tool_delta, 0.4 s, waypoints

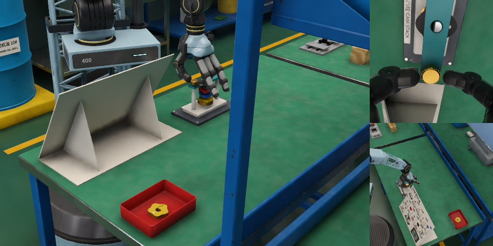R 45 663 1525, 1 100 -2, 77 -2 -63, 30, tips 0 -28 157, 30 109 168, 0 26 160, -30 110 169. Base. Camera 1640, 1 47 88, 100 -2 0

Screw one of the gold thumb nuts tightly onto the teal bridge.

R501502500500503416499t500500500i500515489m500500500r500515488 B500500500
